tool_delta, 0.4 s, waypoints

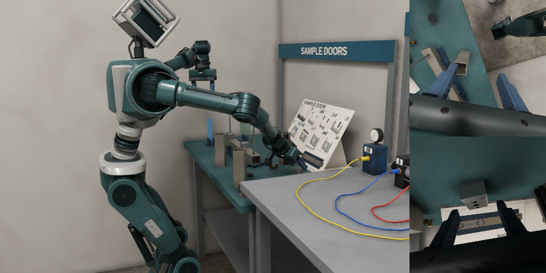R 372 502 1582, 59 70 39, -55 -1 84, 61. L -14 215 1690, 0 100 0, -95 0 31, 65. Base. Camera 546, -1 22 97, 100 4 0

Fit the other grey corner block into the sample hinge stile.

R518500516 L500500500
